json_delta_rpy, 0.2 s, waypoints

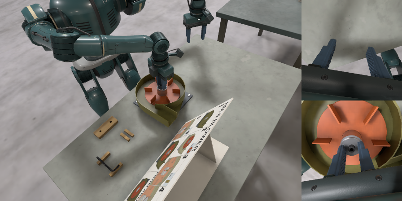R 444 88 105, -1 -1 -100, 100 1 -1, 24. L 357 363 166, 1 0 -100, -38 -92 -1, 60. Base. Camera 950 -252 728, -57 31 -76, 58 81 -10

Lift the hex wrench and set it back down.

{"right": {"position": {"x": 0.6, "y": -1.0, "z": 7.5}, "rotation": {"roll": 0.3, "pitch": 0.0, "yaw": 0.5}}, "left": {"position": {"x": 0.2, "y": 0.3, "z": 0.2}}}
